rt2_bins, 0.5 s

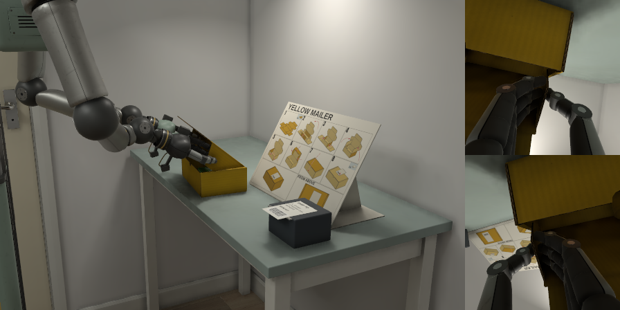R 517 -71 120, 90 -1 -44, 8 99 14, 0, tips 0 -17 143, 23 -5 143, 0 -1 144, -23 3 147. L 521 130 117, 89 0 -46, -6 99 -13, 0, tips 0 10 143, 23 -3 143, 0 -6 145, -23 -10 147. Base. Camera 54 -1443 526, 35 90 -27, 93 -36 0

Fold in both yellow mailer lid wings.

0 124 128 117 128 103 129 255 128 117 132 128 134 130 128 138 133 128 139 133 124 129 117 129 101 127 254 128 139 132 128 124 129 128 117 133 128 116 133 128 128 128
